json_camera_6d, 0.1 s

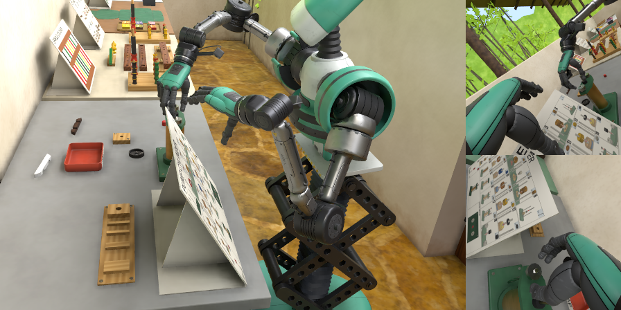R -165 -130 1319, -6 89 46, -46 38 -80, 44, tips 15 17 124, 23 76 125, 6 76 125, -10 40 66, -22 39 59. L -48 -84 1063, -45 48 75, 49 84 -23, 96, tips 15 12 123, 21 -106 124, 4 -106 125, -13 -107 122, -28 -104 102. Base. Camera 1536, 7 -89 -46
{"right": {"position": [-0.165, -0.130, 1.319], "rotation": [0.886, 0.255, -0.388, -0.461, 0.381, -0.801], "gripper": 0.044, "thumb": [0.015, 0.017, 0.124], "index": [0.023, 0.076, 0.125], "middle": [0.006, 0.076, 0.125], "ring": [-0.010, 0.040, 0.066], "little": [-0.022, 0.039, 0.059]}, "left": {"position": [-0.048, -0.084, 1.063], "rotation": [0.743, -0.263, 0.615, 0.490, 0.839, -0.234], "gripper": 0.096, "thumb": [0.015, 0.012, 0.123], "index": [0.021, -0.106, 0.124], "middle": [0.004, -0.106, 0.125], "ring": [-0.013, -0.107, 0.122], "little": [-0.028, -0.104, 0.102]}, "base": [0.000, 0.000, 0.000]}

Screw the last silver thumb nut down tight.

{"right": {"position": [-0.166, -0.112, 1.326], "rotation": [0.885, 0.255, -0.389, -0.461, 0.380, -0.802], "gripper": 0.044, "thumb": [0.015, 0.017, 0.124], "index": [0.024, 0.076, 0.125], "middle": [0.006, 0.076, 0.126], "ring": [-0.010, 0.040, 0.066], "little": [-0.021, 0.039, 0.059]}, "left": {"position": [-0.048, -0.084, 1.063], "rotation": [0.743, -0.263, 0.615, 0.491, 0.839, -0.234], "gripper": 0.096, "thumb": [0.015, 0.012, 0.123], "index": [0.021, -0.106, 0.124], "middle": [0.004, -0.106, 0.125], "ring": [-0.013, -0.107, 0.122], "little": [-0.028, -0.104, 0.102]}, "base": [0.000, 0.000, 0.000]}
